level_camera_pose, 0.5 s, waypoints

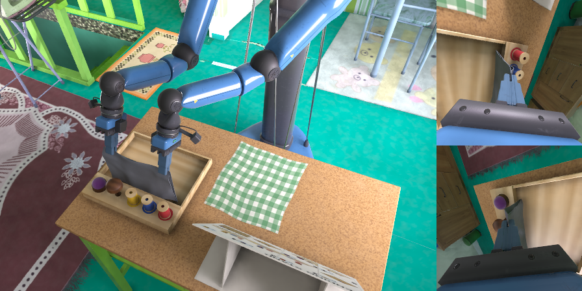R -386 899 745, -18 90 -39, 38 43 81, 3. L -205 898 659, -19 90 -40, -39 -44 -81, 2. Base. Camera 1056, -3 77 64, 100 4 0
R404725436482590461538543581003 L449724415481590460461456419002 B500500500

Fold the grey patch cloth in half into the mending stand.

R409736448479587455538550578006 L454736426478587455463450422000
